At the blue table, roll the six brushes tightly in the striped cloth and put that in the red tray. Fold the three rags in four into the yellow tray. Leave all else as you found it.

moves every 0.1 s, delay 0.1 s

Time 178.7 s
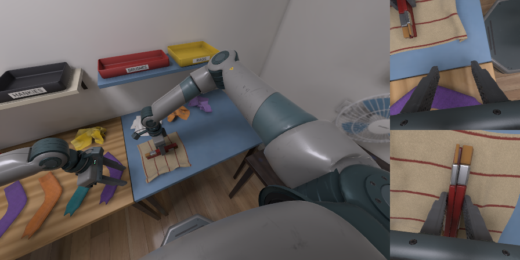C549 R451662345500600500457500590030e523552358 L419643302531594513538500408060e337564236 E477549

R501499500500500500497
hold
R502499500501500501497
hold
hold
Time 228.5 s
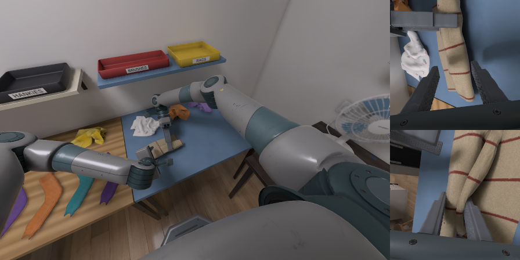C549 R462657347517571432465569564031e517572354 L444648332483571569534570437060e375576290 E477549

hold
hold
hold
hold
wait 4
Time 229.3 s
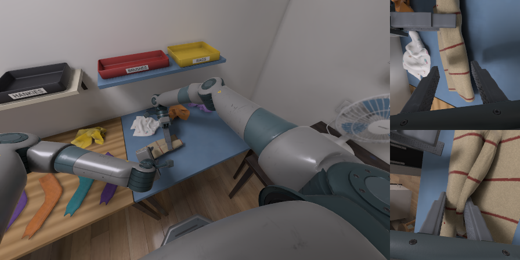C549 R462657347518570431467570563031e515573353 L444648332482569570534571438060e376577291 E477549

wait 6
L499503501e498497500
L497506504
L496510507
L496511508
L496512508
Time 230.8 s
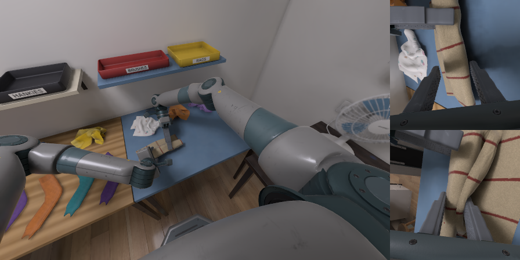C549 R462657347518570431467570563031e515573353 L441654337482569570534571438056e375579289 E477549

L498502504500500500495
L499501503
L499501503500500500497
L499501502
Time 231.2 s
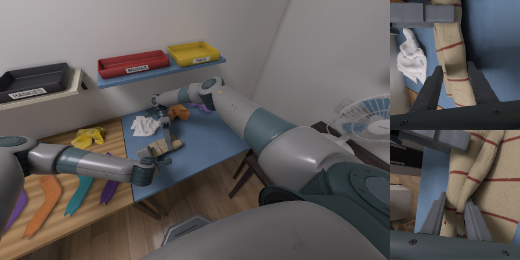C549 R462657347518570431467570563032e515573353 L440656339482570569534571438045e374579289 E477549

L499501502
hold
hold
hold
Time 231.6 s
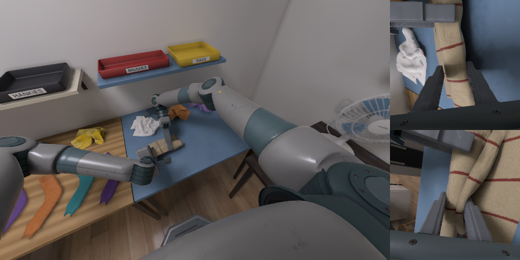C549 R462657347518570431467570563032e515573353 L440656339482570569534571438042e374579288 E477549

hold
L500499499500500500492
hold
L501499499500500500492
L501499499500500500492
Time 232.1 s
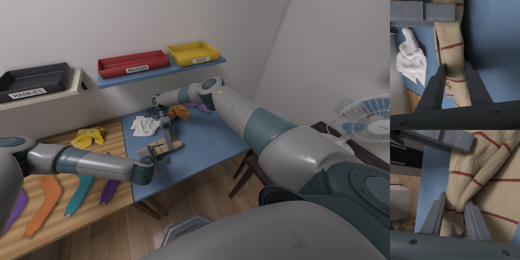C549 R462657347518570431467570563032e515573353 L440656339482570569534571438030e374579288 E477549

L501499500501500500492
hold
L500499500500500500492
hold
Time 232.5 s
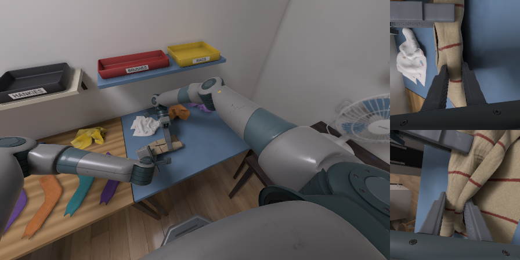C549 R462657347518570431467570563032e515573353 L440657339482570570534571438022e374579288 E477549

hold
hold
L501497500501499500492
hold
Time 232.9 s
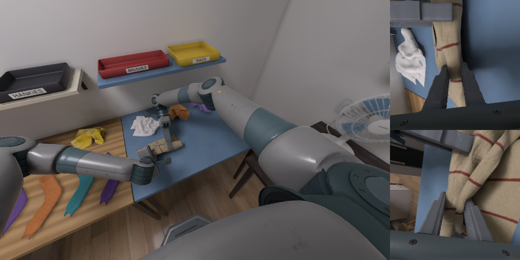C549 R462657347518570431466570563032e515573353 L440657339482570569533570437022e374579288 E477549

hold
L501498501
R500500498500500500504
hold
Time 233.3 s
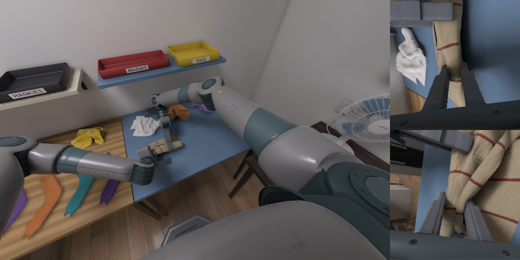C549 R462657347518570431466571562033e515573353 L440657339481570569533571437021e374579289 E477549

hold
hold
hold
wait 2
L502498500501500499506
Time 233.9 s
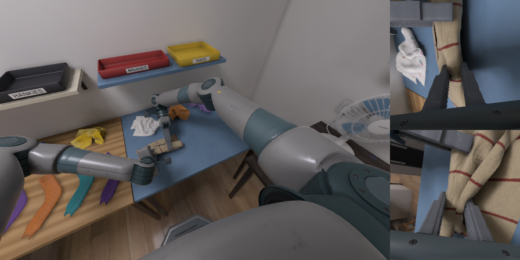C549 R462657347519570431466571562033e515573353 L440657339481570569533571437021e374579289 E477549

hold
L501497499501500499514
L501497499
R501499499500500501504 L501498498500499500507
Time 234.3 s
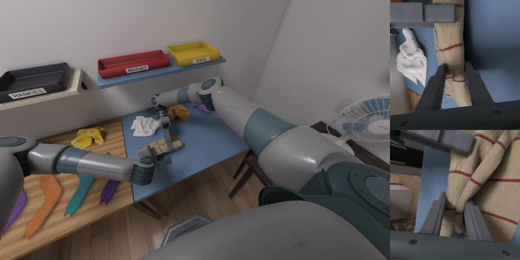C549 R462657347518570431467571562032e515573353 L440656339482570570533571438036e374579289 E477549

L502497497
L503496496500500500505
L504494494
L504493493500500500505e501497502
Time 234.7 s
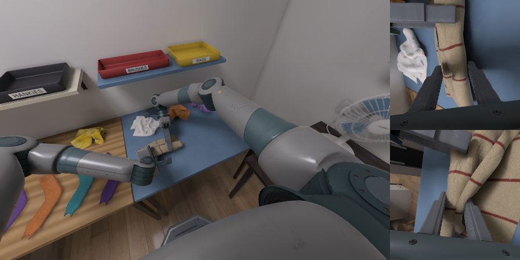C549 R462657347518570431466570562032e515573353 L441655339482570569534571438048e374579289 E477549

L505490490e502494504
L507487488500500500503
L508485486
L507485487
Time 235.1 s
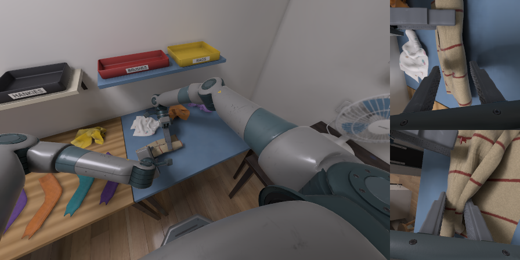C549 R462657347518570431466571562032e515573353 L442652335482570569534571438056e375577290 E477549

L505489490
L503493494
hold
hold
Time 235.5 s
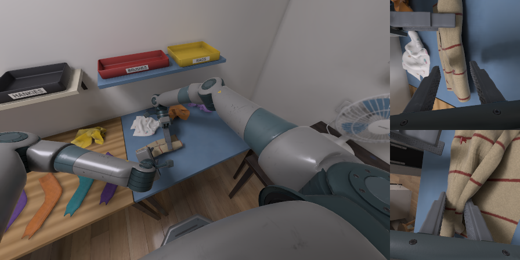C549 R462657347518570431466570562032e515573353 L444648332482570569534571438056e376577291 E477549

hold
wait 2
R501500498504500502500 L499496499497500498500
R501500498507500504500 L498493499494500496497
R502501498511500506500 L497488498490500495500
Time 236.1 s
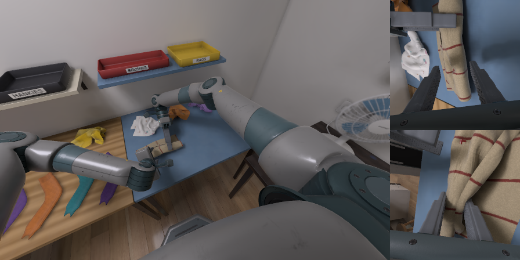C549 R462657346517572433465569564032e516573354 L444648332483571568535569436056e376576291 E477549

R502501499513500508500 L497486497488500494500
R502502499515500509500 L496485497486500493500
R501502498516500509500e526476509 L496486497486500492497e479469487
R501501498515500509500 L495487497486500492500
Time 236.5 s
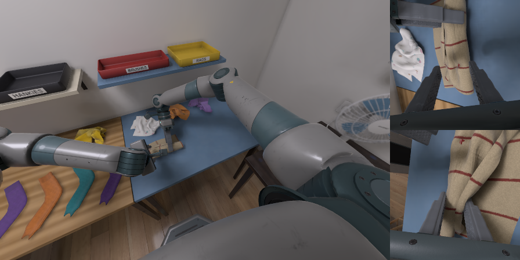C549 R462658346510583446460553574032e526565358 L442643331489582556539556427050e369568288 E477549

R500500498514500509500 L495490497486500492500
R501501499513500508500 L492494497486500492500
R501501498513500508500e514482503 L491497499486500492497
R501501498513500508500 L489499501487500492500
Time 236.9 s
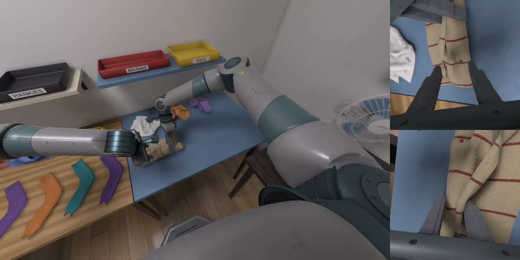C549 R462659346501592462455535582032e534557360 L440640331497591541544538419047e363559283 E477549

R501502498513500508500 L487499502487500492500
R501502498513500507500 L486499502486500493500
R502502498512500507500 L485498503486500493500
R502502498511500506500 L486498503488500493500
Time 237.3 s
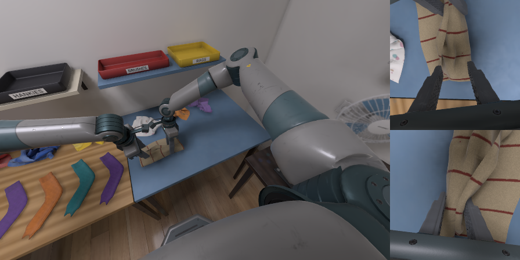C549 R462661346493597478453516587032e539551361 L435641332506597524547519414047e358555278 E477549

R502502498509500506500e506496500 L487498503489500493497
R501501498508500505500e507503501 L489499502491500495500e496500497
R500500498506500504500 L492499502493500496500
R500499499504500502500e506506501 L495498501496500498500
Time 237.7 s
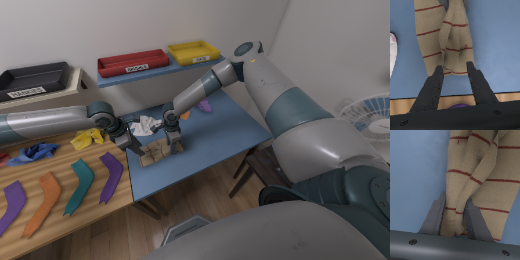C549 R463661345486598489452503588032e542547361 L430639333514598511548503412044e356554275 E477549

hold
hold
hold
hold
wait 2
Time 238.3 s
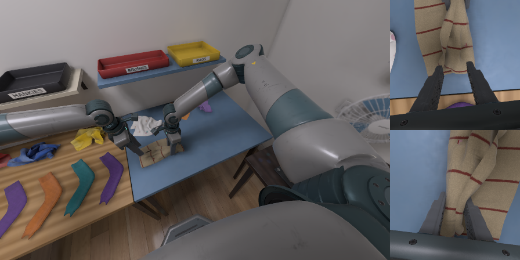C549 R463661345485599492452500588032e543549361 L429640333515598508548500412044e355554274 E477549

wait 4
R500499499500500500510
hold
hold
R501499499
hold
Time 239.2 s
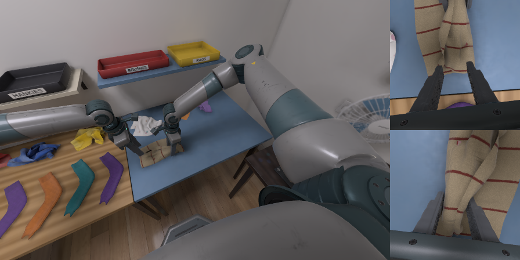C549 R463661345485599492452500588042e543549361 L429640333515598508548500412044e355554274 E477549

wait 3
R501490500500500500504 L500499500
R501480500500500500510 L499499500
R501470500 L498499501
R501467499 L498500501
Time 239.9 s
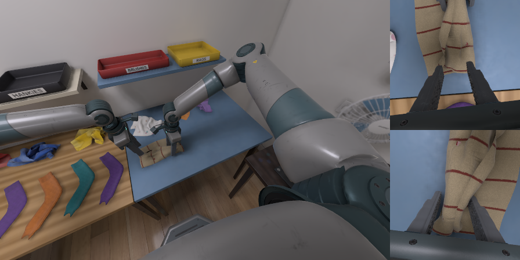C549 R463658345485599492452500588052e544547361 L429640333515598508548500412044e355554274 E477549

R501470500e506482499 L498500502
R502477500e505486499 L497500502
R505487503e504490499 L497501503
R509494506500500500494e510498500 L497503503
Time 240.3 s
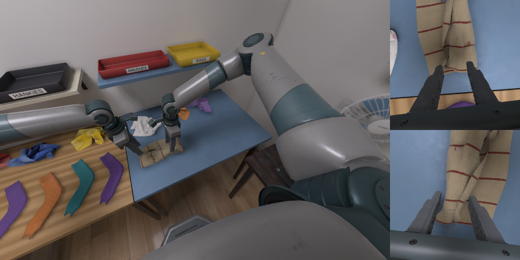C549 R463648346485598492452500588052e546540361 L428640334515598508548500412044e355554274 E477549

R514498511e513500500 L497505504
R519499514e518502500 L497506504500500500497
R522499516500500500494 L497507505
R522499517 L497507505
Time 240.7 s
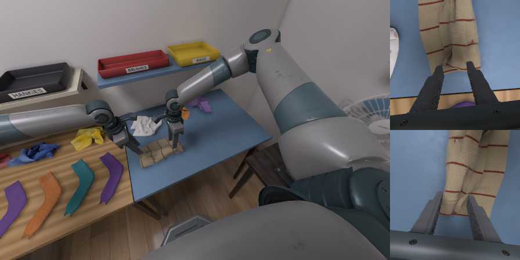C549 R467646349485598492452500588046e551538360 L427642336515598508548500412041e355555274 E477549

R519499515500500500496 L497507504
R515500512 L498505502
R510500506 L499503501
hold
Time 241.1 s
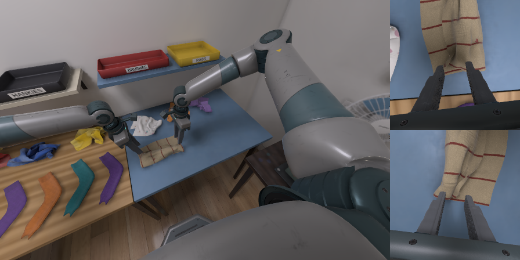C549 R474646355485598491452500588036e559539360 L425644338515598508548500412041e356556275 E477549

hold
R500499499
L500499499
hold
R500500500 L500501500500504501500
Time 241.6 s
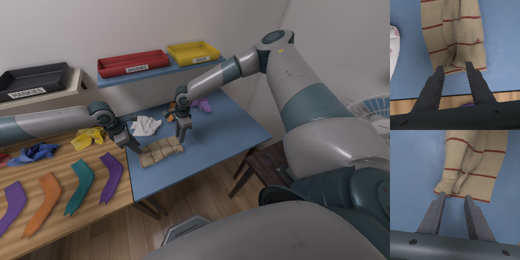C549 R475646356485598492452500588036e560539360 L425645338515598508548500412041e356557275 E477549

R499502500500500500503 L499502501500508502497
R499504500 L499504503499511503500
R499505500 L499504504499513503500
R499506500 L499505504499515504500
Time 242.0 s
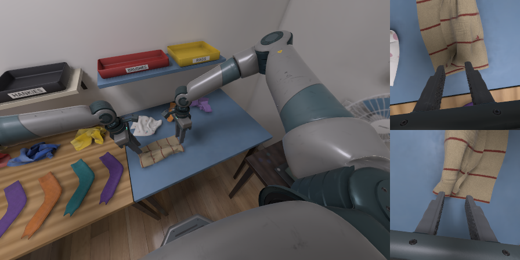C549 R475647356485598491452500588039e559540360 L425646339514599506539500408038e357557276 E477549

R499506500501500500503 L498506503499516504500e510500511
R499506500 L498506504499516504500e511500512
R499506500 L498505504499516504497e511500512
R500507500 L498506504499516504500e510500511
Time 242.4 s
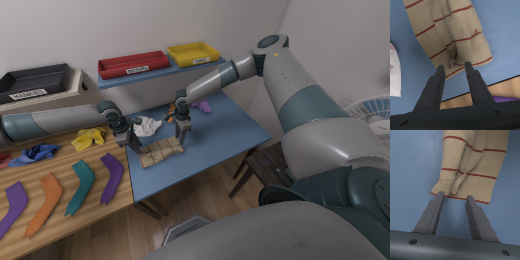C549 R474651356485599492452500588042e558542361 L424650340510599502520500402038e360558280 E477549

R499505500 L499505504500516504500
R499505500 L499505503500516504500
R499505500500500500503 L499506503500516504500
R499505500 L499506503501516504500
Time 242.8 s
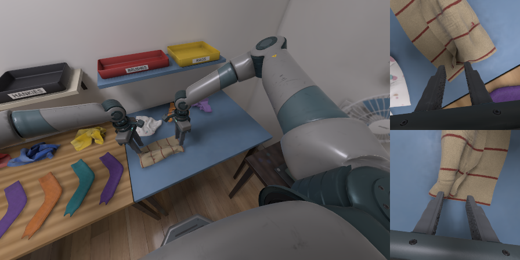C549 R474653356485599492452500588043e557543361 L423651342505600500499500400035e363557283 E477549

R499505500 L499505503501515504497
R499504499 L499504502501512503500
R500503499 L500503501500509503500
R500501499 L500502500500506502500
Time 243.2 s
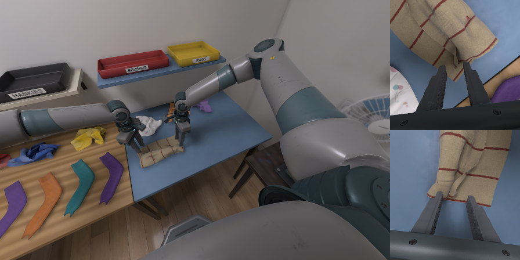C549 R473655357485599492452500588045e556545361 L423653343501600500482500402032e366558286 E477549

hold
hold
hold
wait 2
R500503498 L500503499
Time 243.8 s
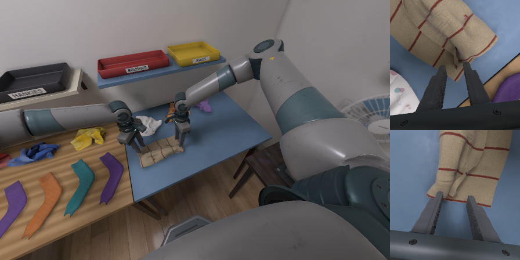C549 R473655357485599492452500588045e556545361 L423654344500600500478500402032e367558286 E477549

R500507497500500500497 L500508499500500500496
R500511497 L500513498
R500512497500500500496 L501514499
R500511497e495507501 L501513499
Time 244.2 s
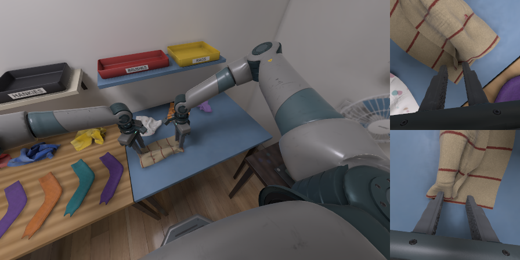C549 R473658356485599492452500588038e556547361 L423657343500600500478500402028e367560287 E477549

R500509497500500500488e495505500 L501511499501500500490
R500505499 L500507499
R500503501500500500488 L500504498500500500494
R499498503
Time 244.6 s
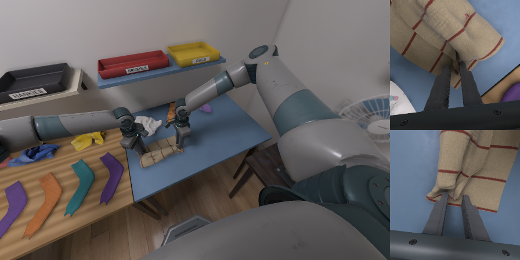C549 R473662356485599491452500588015e554549361 L423661343500600500478500402012e367562287 E477549

R499498502500500500493 L500498498500499500488
R499499500500500500493
R500499499501500500495 L500498498
hold
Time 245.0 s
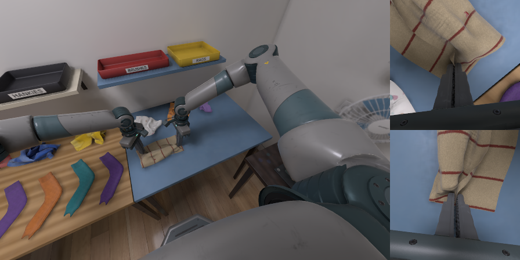C549 R473661357485598491452500588003e554549361 L423661343500600500479500402002e367562287 E477549

hold
R500499500
hold
hold
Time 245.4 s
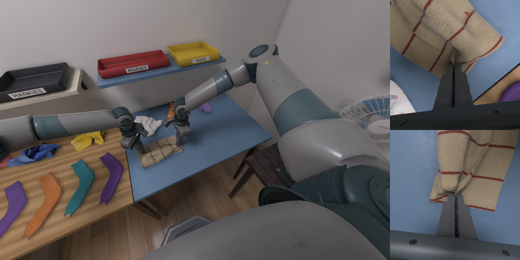C549 R473661357485599492452500588003e554548361 L423661343500600500479500402002e367562287 E477549

hold
R501491499 L500490498500499500500
R502483499 L500481497500496500500
R502475500 L501472495500494500500e496481498
R503472499 L502469492500492500500e495479497
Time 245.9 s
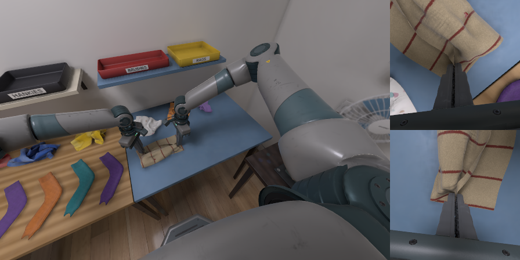C549 R473658357485599492452500588003e555547361 L423658343500600500481500402002e367561286 E477549

R503471497500500499500e503481498 L503467488500491500500
R505472494500500498500 L504468483500489500500
R506474491501500497500 L507470478500487500500
R508478488502500496500 L509474473499486500500
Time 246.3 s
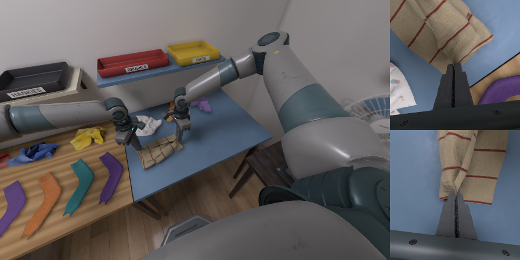C549 R474648356486599492452500588003e557539360 L424646339500600501492501400002e364552284 E477549

R511482483503500496500 L512480467499485500500
R513486480503500495500 L514485464499484500500
R513490478502500496500 L515490464500485499500
R512492480501500496500 L514492468500488499500
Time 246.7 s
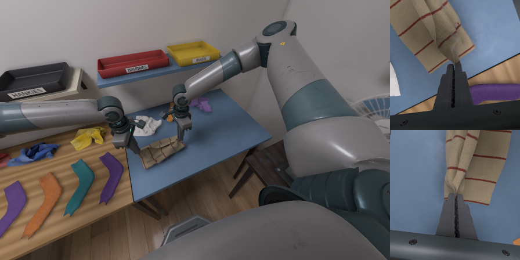C549 R478642351490599496452499588003e558533359 L428639329499600501510501401002e361547281 E477549

R508495487 L509495479499493500500
L504498490499497500500
R501499498
hold
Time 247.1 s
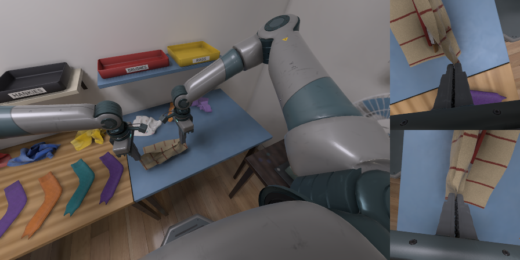C549 R481640346494600497452500588003e557531359 L431637321500600500521500402002e360547280 E477549

L501499499
hold
hold
hold
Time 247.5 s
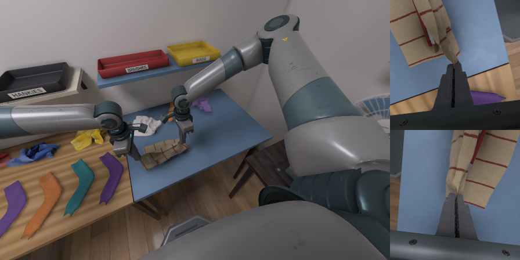C549 R481640346494600496452500588003e557531359 L431637320500600500521500402002e360547280 E477549

hold
R502500497501497500500 L502501496500502500500
R503502494501494499500 L504503492500505500500
R505504491501491499500e495501501 L506505488500507500500
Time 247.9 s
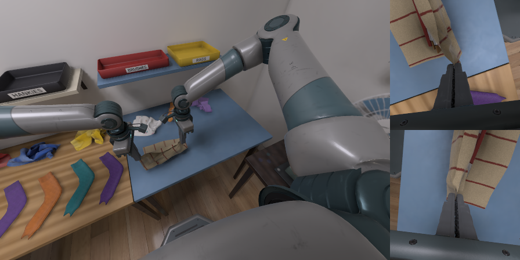C549 R481640346494600497452500588003e557531359 L431637320500600500521500402002e360547280 E477549

R505505489501489498500e493500501 L507506486500509500500
R505506489501488498500e493501501 L508507485500510500500
R506507488501487498500e493503501 L508509484500510500500
R506508487501486499500 L508510484500510500500
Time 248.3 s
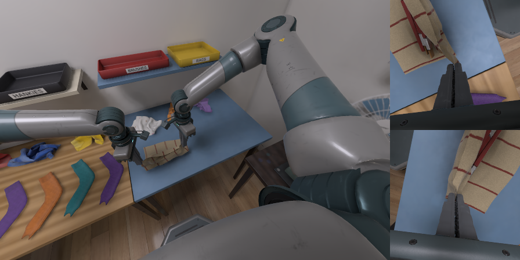C549 R482642343496600497441500581003e555531359 L434640316500600500510500401002e360549280 E477549

R507510487501486499500 L509512483500511500500
R507511486501486499500e496514502 L509514483500511500500
R507511485502486498500e501520504 L509515483500510500500
R506510487502487499500 L508513486500509500500
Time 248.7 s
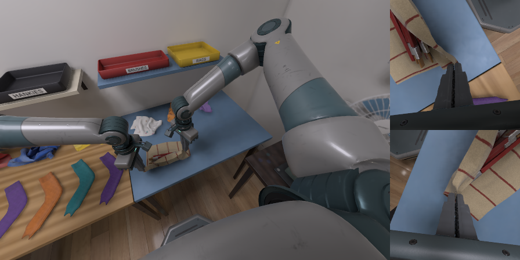C549 R485646338498600498428500569003e554533360 L437644310500600500497500400002e361552281 E477549

R505508489501489499500 L506511488500507500500
R503505493 L504506493500505500500
hold
hold
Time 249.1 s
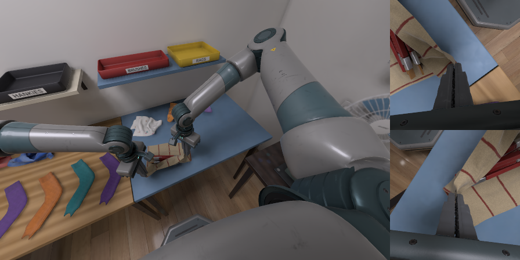C549 R486650335500600500419500559003e553538360 L439649306500600500488500401002e362555282 E477549

hold
L500499499
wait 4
R501500499501500500510
R502500498501500500511
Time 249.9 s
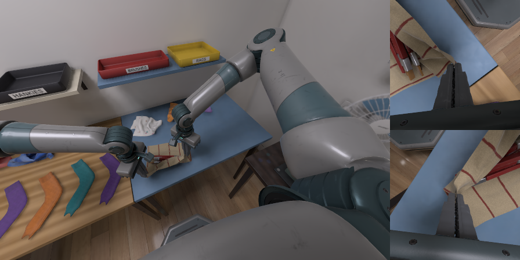C549 R486650334500600500419500558003e553538360 L439649306500600500487500401002e362555282 E477549

R502501497
R502500497500499500509
R503499497
R504498497500500500507
